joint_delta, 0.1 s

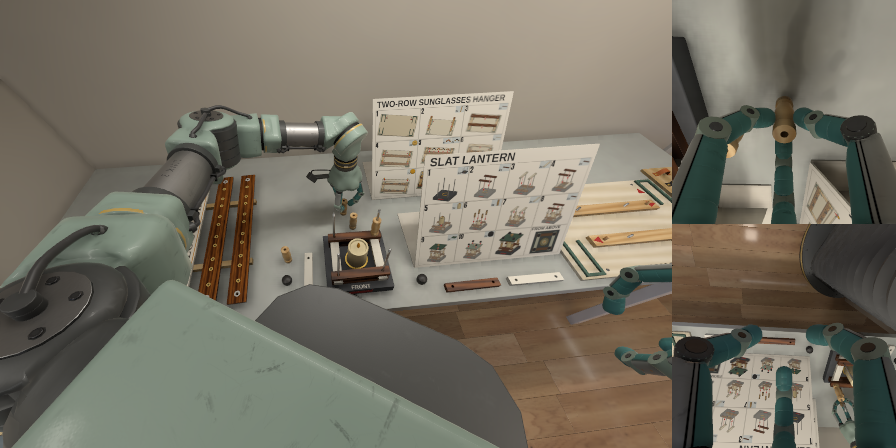R joints 106 63 -76 140 -109 128 122, 297 -267 1117, 0 0 -100, -7 100 0, 48, tips 0 -32 147, 28 16 147, -28 16 147. L joints 76 35 -92 83 -129 95 82, 551 213 852, 0 0 -100, 48 88 0, 21, tips 0 19 145, 16 -9 145, -16 -9 145. Torso joints 399. Base. Head 24 54. Camera 93 29 1425, 53 24 -81, 41 -91 0

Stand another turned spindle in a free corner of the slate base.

R500500500500500500500499t500499501i500500500m500500500 L500500500500500500500481t500485494i482511490m518511490 B500500500
